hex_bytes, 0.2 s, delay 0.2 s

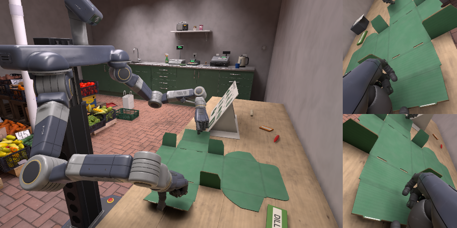R -2 467 473, 3 100 5, 54 -6 84, 33, tips 15 13 108, 16 78 108, 6 44 74, -10 40 66, -22 39 60. L 154 466 963, 0 100 -6, 4 6 100, 34, tips 15 -12 108, 16 -78 108, 6 -44 74, -10 -40 66, -21 -39 60. Base. Camera 503, 0 34 94, 100 -1 0

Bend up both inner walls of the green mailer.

85795078B800800800B538078147FB80080080080080080080080080080080080085E6A678B8098007FAB458047F2803800800800800800800800800800800800800800800800
